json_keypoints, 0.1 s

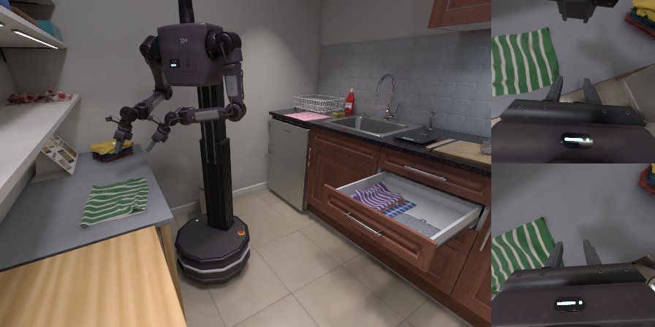R 310 -349 939, 27 -34 -90, -86 -51 -6, 39. L 222 -212 938, 38 -54 -75, -86 -51 -6, 39. Base. Camera 1119 782 1356, -84 -39 -39, -41 91 -2
{"right": {"points": [278.1, -308.5, 1047.3, 335.6, -334.1, 940.9, 284.8, -364.6, 937.3]}, "left": {"points": [176.8, -146.4, 1027.8, 196.6, -226.9, 936.1, 247.4, -196.5, 939.6]}, "base": [0.0, 0.0, 0.000]}

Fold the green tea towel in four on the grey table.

{"right": {"points": [278.7, -308.5, 1047.1, 336.2, -334.0, 940.7, 285.4, -364.6, 937.1]}, "left": {"points": [177.4, -146.4, 1027.6, 197.2, -226.9, 935.9, 248.0, -196.5, 939.4]}, "base": [12.0, -40.2, 0.113]}
